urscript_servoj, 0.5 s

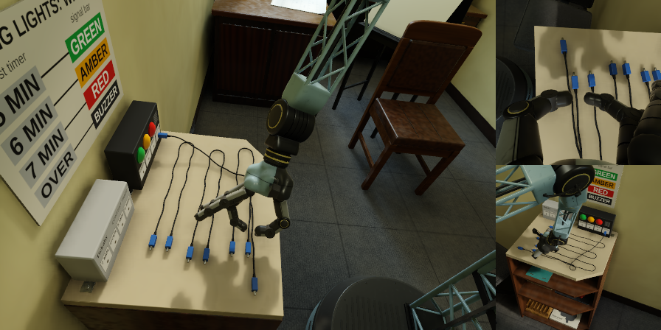R joints 39 67 26 110 37 19 -67, 631 1 35, 11 58 -81, 99 3 15, 18, tips 0 -21 157, 30 124 157, 0 19 160, -30 122 159. Torso joints 656. Camera 625 364 628, 7 -70 -71, -97 -21 11
servoj([0.6732, 1.1664, 0.4490, 1.9279, 0.6442, 0.3241, -1.1633])
rq_move(226)
set_thumb([0.000, -0.021, 0.157])
set_index([0.030, 0.124, 0.157])
set_middle([0.000, 0.019, 0.160])
set_ring([-0.030, 0.122, 0.159])
set_torso([0.656])

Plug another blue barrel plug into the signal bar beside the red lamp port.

servoj([0.6706, 1.1859, 0.4505, 1.9183, 0.6427, 0.3143, -1.1664])
set_thumb([0.000, -0.021, 0.158])
set_ring([-0.030, 0.125, 0.156])
